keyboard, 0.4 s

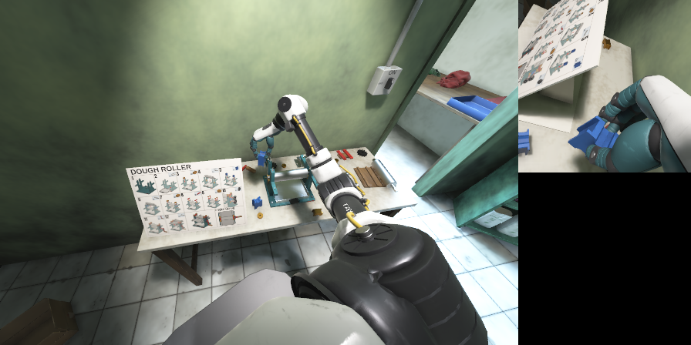R 11 472 534, -4 99 -14, -100 -2 10, 18, tips 16 30 125, 21 64 127, 3 61 126, -13 75 122, -27 77 110. Base. Head -34 47. Camera 720, 0 73 68, 100 0 0

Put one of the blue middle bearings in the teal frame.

> d31 r5 w3 i1 q15 j5 x15
